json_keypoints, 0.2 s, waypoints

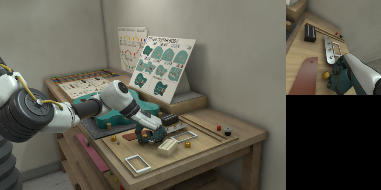R 339 -535 843, 0 0 -100, 35 -93 0, 8, tips 18 30 106, 18 63 107, 7 44 70, -10 40 62, -21 40 56. Base. Camera -400 -835 1272, 88 38 -30, 38 -92 -7
{"arm": {"points": [338.9, -535.2, 963.4, 333.9, -522.2, 843.4, 343.9, -548.6, 843.5], "thumb": [18.0, 30.1, 105.8], "index": [17.8, 63.0, 107.3], "middle": [6.6, 43.6, 70.3], "ring": [-9.5, 40.0, 61.9], "little": [-20.7, 39.6, 55.9]}, "base": [0.0, 0.0, 0.000]}

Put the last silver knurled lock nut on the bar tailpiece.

{"arm": {"points": [338.6, -535.1, 963.5, 335.0, -525.8, 843.5, 342.1, -544.5, 843.5], "thumb": [17.8, 33.6, 104.7], "index": [18.8, 58.1, 106.1], "middle": [6.6, 43.6, 67.3], "ring": [-9.5, 40.0, 59.3], "little": [-20.5, 39.6, 54.7]}}
